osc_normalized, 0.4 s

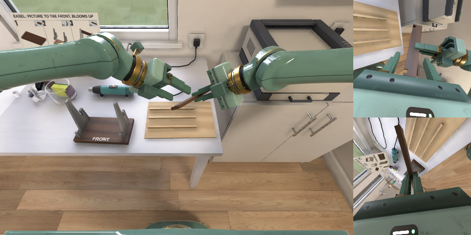R 484 -65 229, 28 67 -69, -64 -40 -65, 8. L 466 -3 260, 16 -73 -67, -28 -68 67, 62. Base. Head 0 54. Camera 148 -1 582, 59 0 -81, 0 -100 0

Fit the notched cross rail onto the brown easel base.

[0.005, 0.005, 0.051, -0.235, 0.229, -0.292, 0.99, 0.018, 0.431, -0.043, 0.206, -0.245, 0.082, -0.12, 0.000, 0.000, 0.000, 0.000, 0.000]
